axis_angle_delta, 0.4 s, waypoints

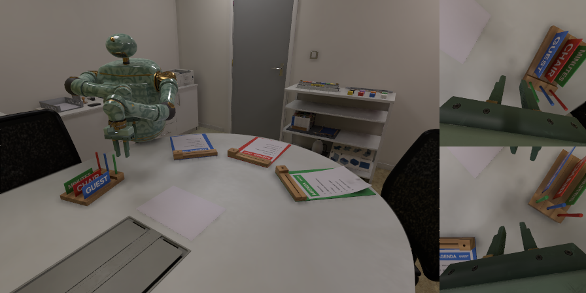R 477 186 187, 23 18 -96, 57 -82 -1, 30. L 630 225 172, 1 0 -100, 1 -100 0, 30. Base. Camera 1519 807 632, -90 -16 -40, -18 98 0

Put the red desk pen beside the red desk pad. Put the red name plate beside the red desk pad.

right position: 0.0 0.0 0.0
left position: 0.0 0.0 0.0
base: 3.5 -3.0 -5.3
